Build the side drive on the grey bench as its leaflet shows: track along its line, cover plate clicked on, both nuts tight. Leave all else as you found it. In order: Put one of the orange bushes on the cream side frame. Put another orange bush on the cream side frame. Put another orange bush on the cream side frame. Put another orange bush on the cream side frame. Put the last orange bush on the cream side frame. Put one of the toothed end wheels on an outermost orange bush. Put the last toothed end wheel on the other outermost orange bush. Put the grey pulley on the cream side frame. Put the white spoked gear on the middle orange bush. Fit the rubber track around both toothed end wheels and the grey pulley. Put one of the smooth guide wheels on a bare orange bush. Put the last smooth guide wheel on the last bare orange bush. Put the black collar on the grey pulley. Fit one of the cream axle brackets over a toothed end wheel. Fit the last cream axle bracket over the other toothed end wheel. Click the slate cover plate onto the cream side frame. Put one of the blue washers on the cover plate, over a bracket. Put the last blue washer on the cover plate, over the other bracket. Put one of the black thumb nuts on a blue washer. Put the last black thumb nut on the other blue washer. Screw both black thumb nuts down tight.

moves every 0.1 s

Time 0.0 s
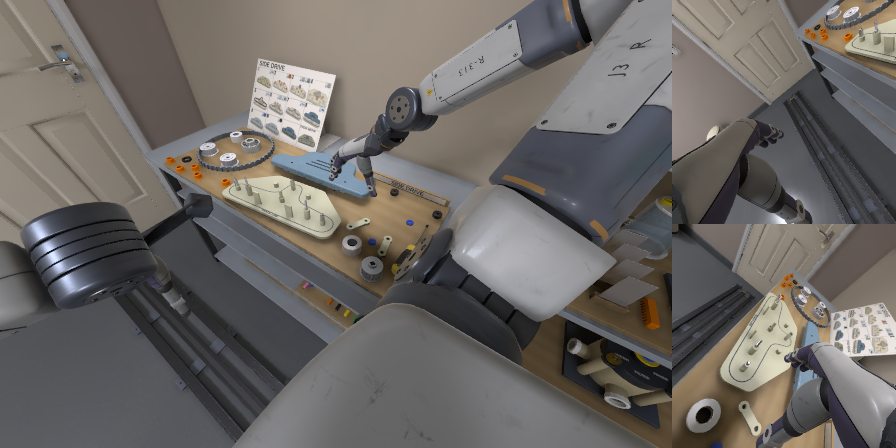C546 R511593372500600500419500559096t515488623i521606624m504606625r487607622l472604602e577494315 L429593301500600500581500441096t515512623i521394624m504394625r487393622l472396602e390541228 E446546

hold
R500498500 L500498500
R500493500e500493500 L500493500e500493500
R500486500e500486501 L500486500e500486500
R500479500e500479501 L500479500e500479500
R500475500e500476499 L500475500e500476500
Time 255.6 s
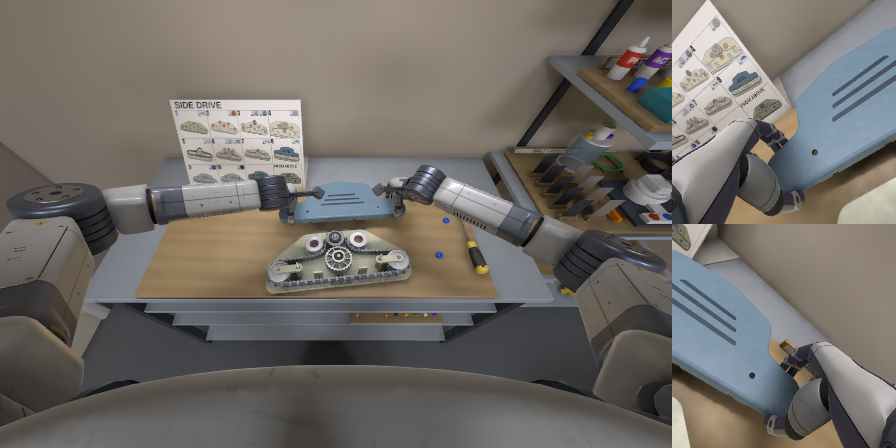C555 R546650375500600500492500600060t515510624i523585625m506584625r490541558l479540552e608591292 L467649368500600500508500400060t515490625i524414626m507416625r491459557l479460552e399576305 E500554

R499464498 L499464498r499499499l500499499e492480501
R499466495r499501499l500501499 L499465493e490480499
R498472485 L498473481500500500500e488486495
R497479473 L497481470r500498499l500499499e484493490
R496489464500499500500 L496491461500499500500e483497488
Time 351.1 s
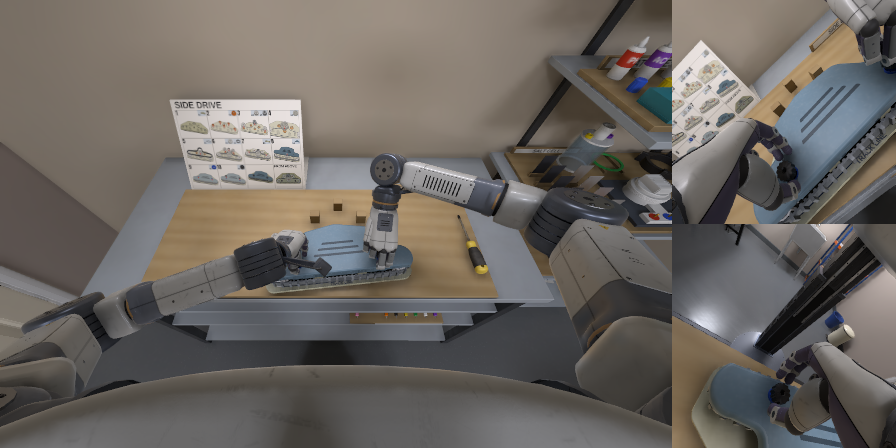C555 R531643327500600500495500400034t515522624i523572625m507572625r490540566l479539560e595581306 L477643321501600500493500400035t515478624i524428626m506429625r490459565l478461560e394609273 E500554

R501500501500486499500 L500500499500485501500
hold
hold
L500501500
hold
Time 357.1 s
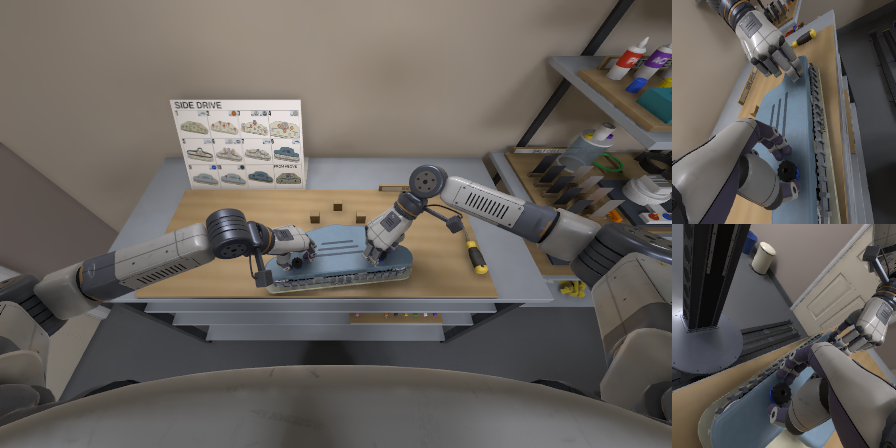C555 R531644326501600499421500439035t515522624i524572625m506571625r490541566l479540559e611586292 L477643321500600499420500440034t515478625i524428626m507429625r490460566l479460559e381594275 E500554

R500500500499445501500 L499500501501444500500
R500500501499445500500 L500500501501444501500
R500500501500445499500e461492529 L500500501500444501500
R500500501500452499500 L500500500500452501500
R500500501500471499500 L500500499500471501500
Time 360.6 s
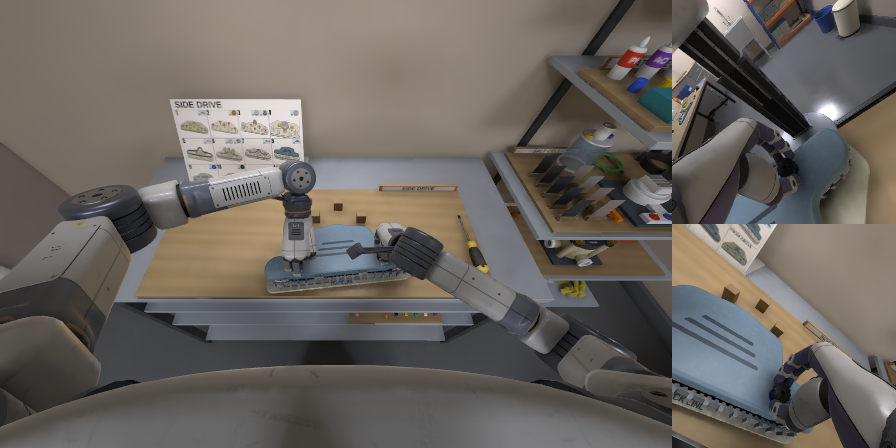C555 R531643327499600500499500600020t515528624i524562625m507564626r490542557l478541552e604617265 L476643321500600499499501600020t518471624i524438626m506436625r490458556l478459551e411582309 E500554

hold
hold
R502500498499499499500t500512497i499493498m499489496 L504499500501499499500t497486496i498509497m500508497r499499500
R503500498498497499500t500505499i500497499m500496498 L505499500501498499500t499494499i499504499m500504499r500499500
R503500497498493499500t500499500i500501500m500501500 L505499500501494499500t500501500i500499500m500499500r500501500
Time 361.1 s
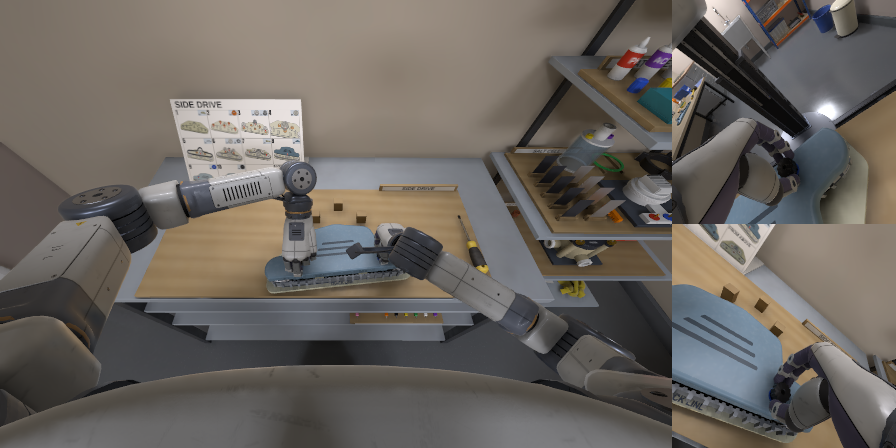C555 R531643327500600500499500600021t516527624i524563625m507565627r490543556l478542551e604617265 L476643321500600500499500600021t518472625i524437626m506435626r490457556l478459551e411582309 E500554

R503500498499486499500t500497500i500503500m500503500 L505499500500487500500t500503500i500497500m500497500r500501500
R503501498499470499500t499495500i499504500m500504500 L505499500500471500500t499505500i500496500m500496500
R502501499499454499500t499494500i499507500m500507499r500498504l500500502 L504499500500455500500t498507500i499492500m500494500r500501502l500501501
R501501499499446500500t499498500i499507499m500505499r500499504l500499503 L501500500500447500500t498505500i499493500m500496500r500501506l501502505e460503474
R499500499499445501500m500502499r500497504l501498506 L499500500500446499500t498502500i499496500l500501504
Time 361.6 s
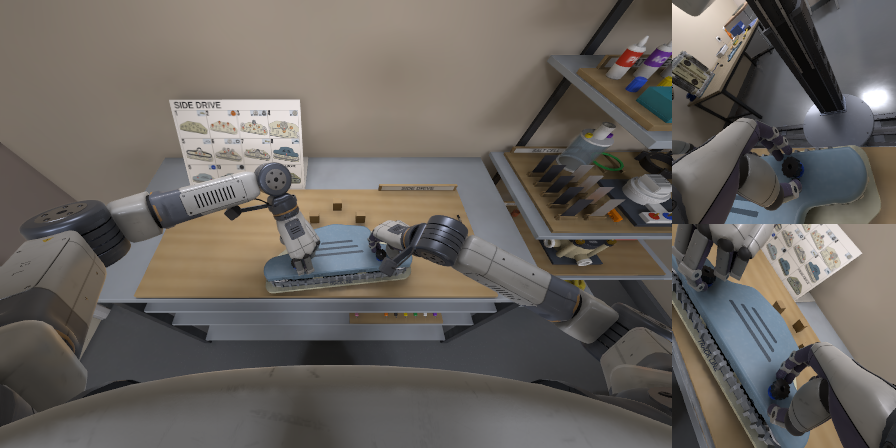C555 R531643327502600500439501580035t515522624i523572625m507573626r490541559l478541553e615605266 L477643322499600500440499580036t516479625i524427626m506429626r490459560l479460554e400583302 E500554

R499500499499445501500i500501500r500499505l501499503 L499500500500446499500i500500499l500501503
R500499500499446501500r500500504 L499500500500446499500t499499500r500500502l500500502
R501499501499447501500i500498501r500500504l500500502 L500500499500447499500i500501500r500500502
R500499501499446501500i500499500 L500500499501447500500r500500502l501500502
R499500500499446502500r500500502 L500500499501448500500r500500502e479507469
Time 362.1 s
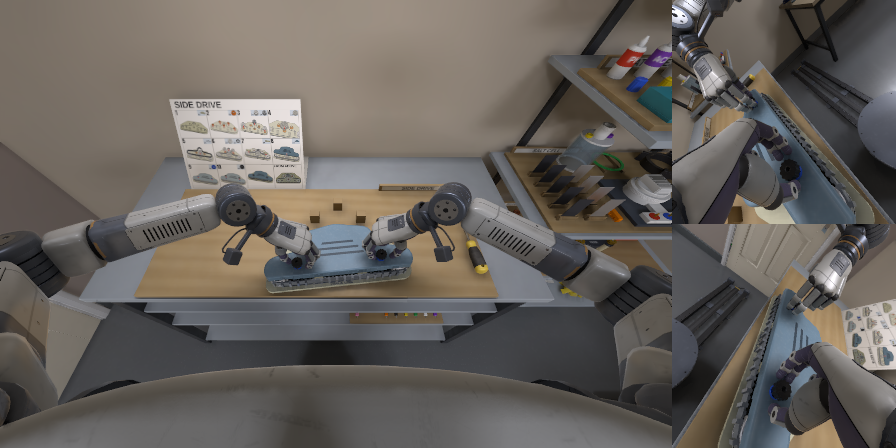C555 R531643327502600500400502500034t515523624i523571626m507572625r490540565l478540557e619594277 L477643322499600500400499501035t515478625i524428626m506429626r490459564l479460557e383583287 E500554

R499500500499447501500l500500502 L501500499500448499500r500500502l500500502e489528463
R500500500499446501500r500500501 L501500499500447499500e501546459
R499499500499445500500 L500500499501445500500e510548464
R500499500499445500500l501499501 L500500500501444500500
R500500500499445500500 L500500501501445500500
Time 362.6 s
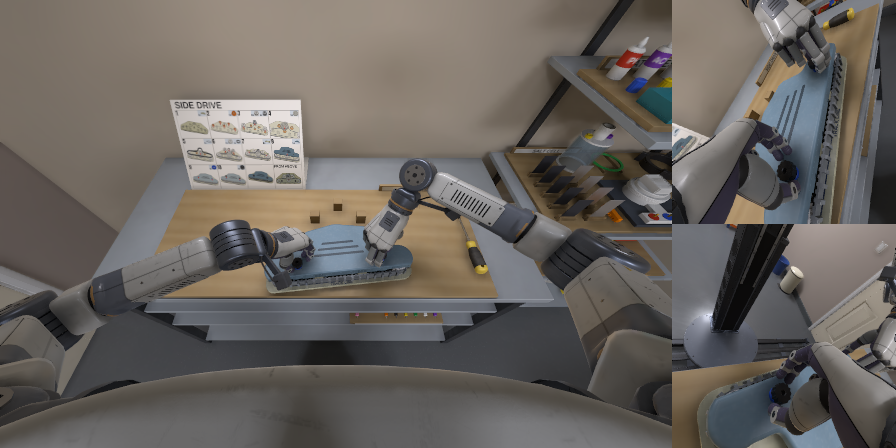C555 R531643327500600500440500420034t515523624i523571625m507572625r490540566l479539559e604593294 L477643321500600500439500421035t515478625i524429626m506429626r490459566l478460559e384601271 E500554

R500500500499444500500 L500500501500444500500
R499500500500445500500e467477534 L500500501500444501500
R500500501500460499500e479472527 L500500500501459501500
R501500501500480499500 L500500499501479501500
R501500500
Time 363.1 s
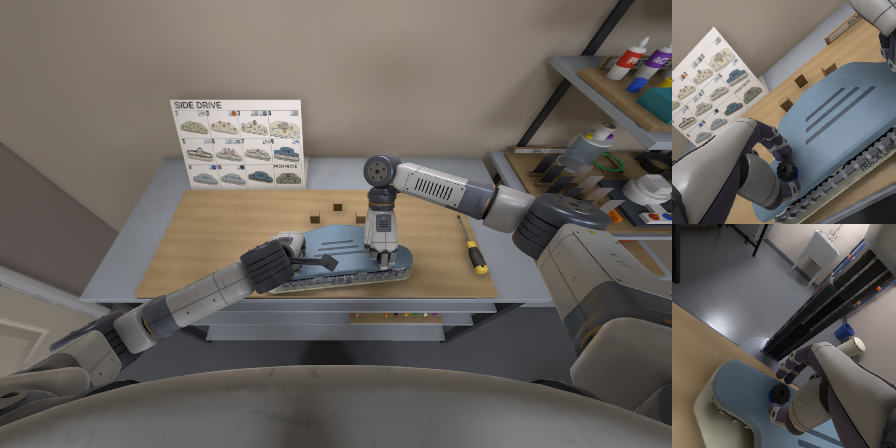C555 R531643326501600499501499400034t515523624i523571625m507572625r490540566l479539560e592585306 L477643321501600501500501400035t515478625i524429626m506429626r490459566l478460559e401618268 E500554

hold
hold
R499500501500503500500t500501501i500498500m499497500 L499501500499503501500t500497500i500503500m500503500
R498500501501509501500t500504501i500495500m499495500 L498502500499509501500t500494500i500506500m500506500
R499501501501526501500t500504500m500495500 L497502500499526501500i500506500
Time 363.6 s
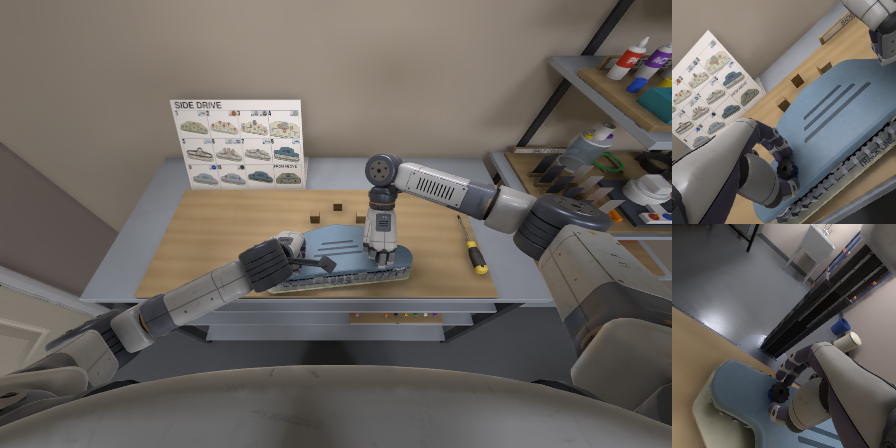C555 R531643327500600500492500400028t515525625i523568625m506568626r490540566l479539560e592585306 L476644321499600500491500400027t515475625i524433626m506433626r490459566l478460559e400617268 E500554

R500501500500543500500t500506500i500495500m500495500 L499501500499544500500t500495500i500506500m501506500
R501500500500554500500t500506500i500495500m500495500e537504475 L499500500499554500500t499500500i500506500m501506500
R500500500500556500500t501500500i500495500m500495500 L499499500499556499500i500506500m500501500
R501500500500555500500i501500500m500494500 L499499500499554499500t499495499i500502499m500503499
R501500499500554501500t502508498i499497499m500497498l500500499 L500500500500553498500t500488497i499504498m499505497r500500499l501500499e484462521
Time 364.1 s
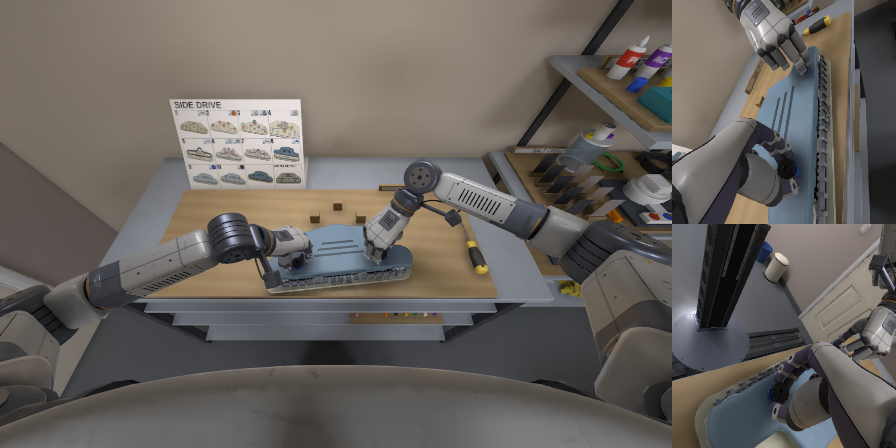C555 R530643327501600500417501444023t514526625i524565626m506563626r490540566l479539560e608587294 L476644321498600499417498445022t516474625i524437626m506436626r490459566l478460559e383599272 E500554

R501500500500552500500t503516496i499494498m500495497r500500497l500500498 L500500500500552498500t500482495i498507497m500509496r500500497l501500497e492459531
R501501500500551500500t503521494i498492497m500492496l501500497 L499499501499551499500t501480494i498509497m500509496e501466534
R500500500501552501500r500500497 L500499502499551499500r500500497
R500500499501553501500t503518495i499492498r500500497l501501497e518510466 L500499502499553499500t500482495r500500497l501500498
R499500499501554501500r500500497e505532461 L500499501500555499500t498482495l501499498
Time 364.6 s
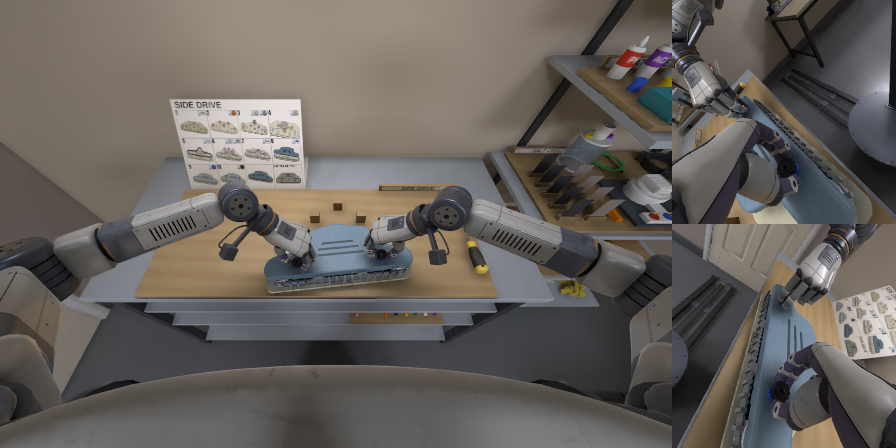C555 R531643327501600500404501530020t513528624i524564625m507564626r490540562l479540556e621588279 L476644321499600499405499530020t518472624i524437625m507436625r490459561l479460555e385587287 E500554

R499500499500555500500m499491496r500500497l500500498e491548460 L501499501500556499500r500500497l500499498
R500500499500556500500r500500497l500500498 L501499501499556499500
R500500500501558500500e474545477 L501499501499557499500r500499497l500500498
R500500500501557500500r500501498l500501498 L501499501499557500500
R500500500501558500500 L502498501500558500500r500499498l500499498
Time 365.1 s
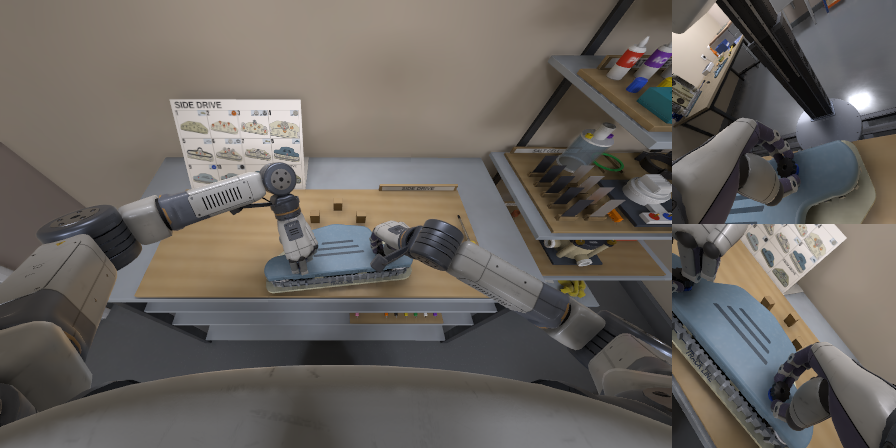C555 R531643327499600499469500595020t513529624i524564625m506564625r490540558l479540553e612610265 L476644321500600500470500595020t518472625i524437625m507436625r490459558l479460552e403587302 E500554

R500499500501546499500 L502498501499545500500
R499499500500526499500r500501499l500501499 L502498501499525500500r499499498l500499499
hold
hold
Rr499501499l500501499 Lt497483495m499510496r500499500
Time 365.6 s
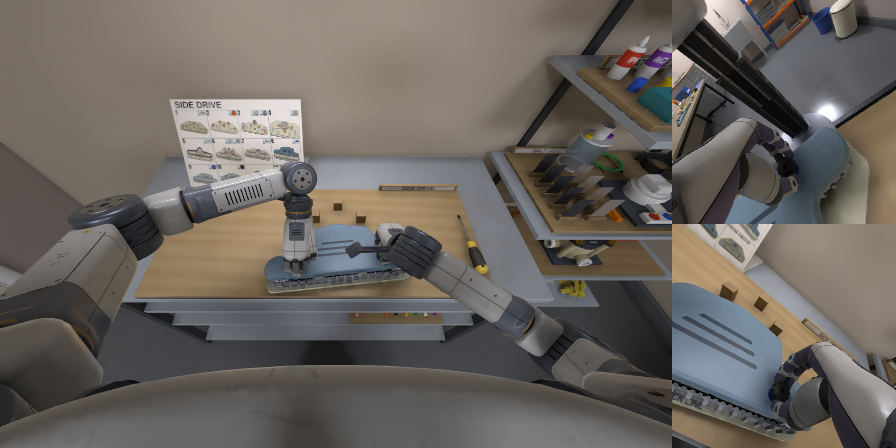C555 R531643327500600500501500600020t513528624i524564625m506564625r490541557l478541552e601619264 L476644321499600499500501600020t518471624i524437626m507436626r490458556l478458551e411586307 E500554

hold
R500499499t502509498i499496499m500495498 Lt498491498i499505499m500505499
R500499499501499500500t500501500i500500501m500499500r501499501l500499501 L503497501501500499500t501500500i500500501m501500500r500501500
R500499499501496500500t500498500i500502500m500502500 L504497501501496499500t500502500i500498500m501498500e498496501
R500500499501491500500t500496500i500504500m500504500 L503498500501491500500t500504500i500497499m500496499
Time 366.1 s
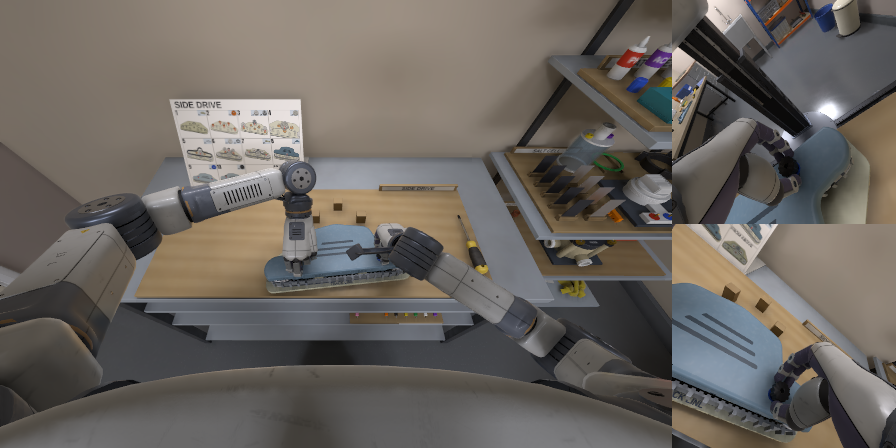C555 R531643327500600501497499600024t513527624i524566626m506566626r491541557l478541552e602618264 L476643321500600500497500600025t518473625i524434626m507433626r490458556l478458551e411585307 E500554

R500500500500479500500t501494500i500507499m500506499r500500502l500500501 L502498500501479500500t498507500i499494499m500494499r500501502l500501501
R501500500500462500500m500506500r499500504l501499504 L501499500500463500500t498505500i499494499r500501504l500502504
R501500500500450500500t502498500i500503500m500503500r499499503 L500500500500451499500t498502500i500496500m500497500l500501503
R501500500500446500500r499501504l500500503 L499501500500446499500t498500500i500499500r500501506l501501505e461504471
R500499501500446500500r500500504l500499504 L499500500500445500500l501501504
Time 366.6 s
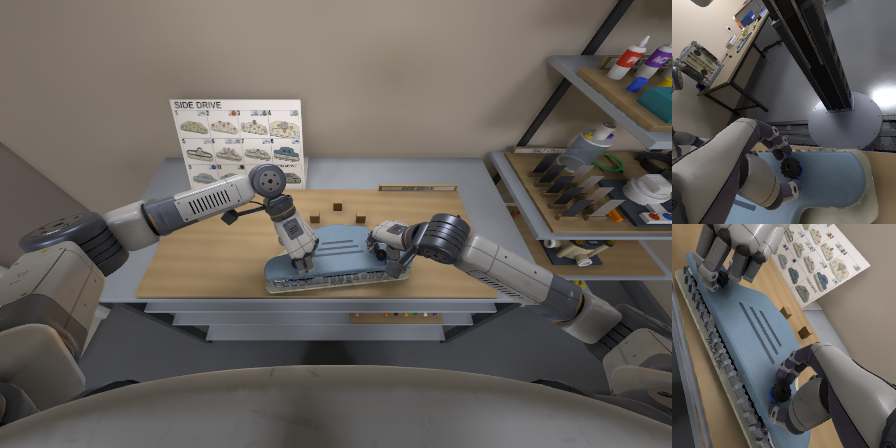C555 R530644327501600501432500573034t515522624i524572626m506572625r490541562l478540556e616605266 L477643322500600500432499574035t516478625i524428625m507428625r490460562l478460556e398587299 E500554

R501499501500447500500r500501503 L499500500500446500500i500501500r500500504l501501504
R501500501499447501500r500500502l501499503 L500500499500447499500r500500502l500500502
R501500501499447501500r500500502 L500500499501447499500r500500502
R500499501500446501500 L501500499501448499500l500500501
R499499500500445500500r500499501 L501500499500447499500e486520464
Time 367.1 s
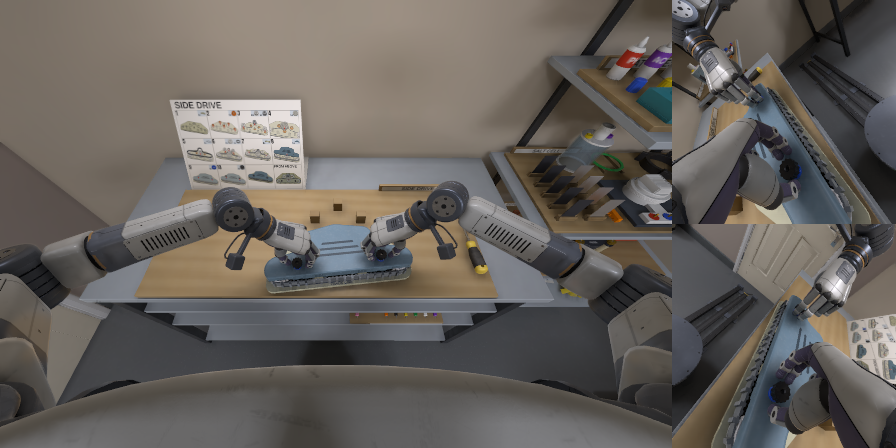C555 R531643327500600501400500491034t515522624i524572626m506572625r490541566l479539560e617594278 L477643322499600500400499491035t515478625i524429625m507428625r490460566l478461559e383587284 E500554

R500500500500446500500 L501500499500447499500e497538460
R500500500499446500500 L500500500500446500500
R500500500499446499500 L500499501501446500500
R500500501500447499500 L500500501501446500500
R500500501500446499500 L500501500500445500500
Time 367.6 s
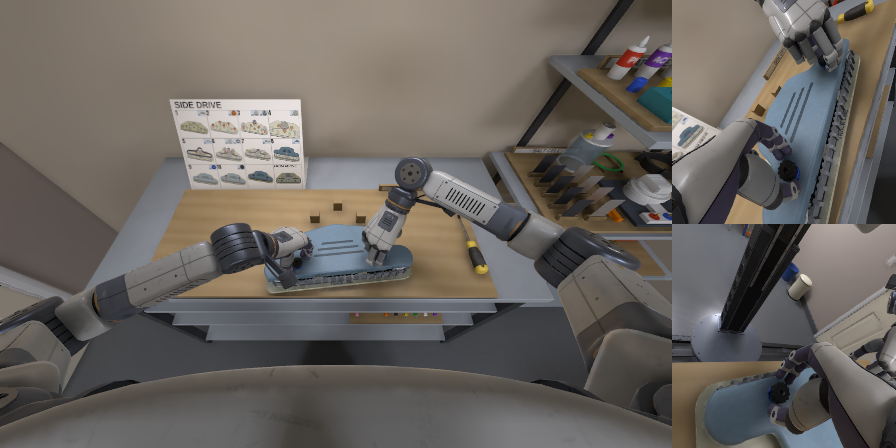C555 R531643327499600501448500415034t515522624i524572626m506572625r490540566l479539560e602593295 L477643321501600500447500415035t515478625i524429625m507428625r490460566l479461560e386604269 E500554

R500500500500445499500e466482533 L500500500500445500500
R500500500500451499500e473471532 L500499500500451501500
R501499501500470499500 L500500500500470501500
L501501499500488502500
hold
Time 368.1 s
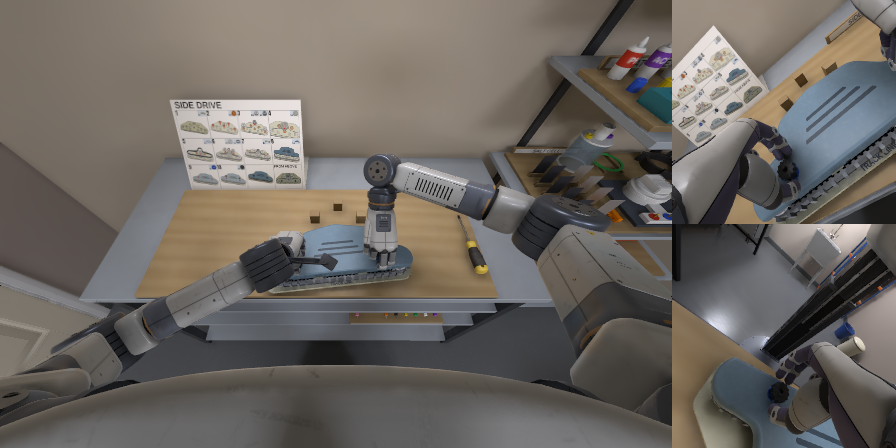C555 R531643327500600500500500400034t515522624i524572626m506572625r490540566l479539560e592586306 L477643321500600500500500400035t515478625i524429625m507428625r490460566l479461560e401618267 E500554

L501500499500500501500
L500500500
hold
Rt500503500i500497500m500497500 Lt500497500i500503500m499503500
R500501500500502500500t500505500i500494500m500495500 L499501500500502500500t500494500i500505500m499505500
